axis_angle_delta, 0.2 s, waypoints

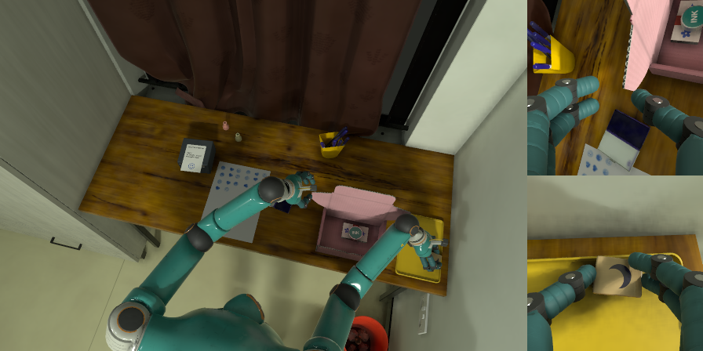R 484 -600 861, -12 -63 -76, -99 5 12, 35, tips 0 -26 145, 12 20 145, -12 31 147. L 564 -133 1050, 44 -41 -80, -90 -20 -40, 29, tips 0 24 145, 12 -23 146, -12 -23 146. Base. Camera 44 -156 2242, 41 13 -90, 23 -97 -4

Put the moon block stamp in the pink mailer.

right position: 0.0 0.4 1.9; rotation: 0.00 0.00 1.00 3.8; gripper: 2.0; thumb: 0.0 0.8 -0.2; index: 0.0 0.1 0.1; middle: 0.0 -1.3 -0.2
left position: 0.0 0.0 0.0; gripper: 3.0; thumb: 0.0 0.1 0.0; index: 0.0 0.0 0.0; middle: 0.0 0.0 0.0
base: 0.0 0.0 0.0
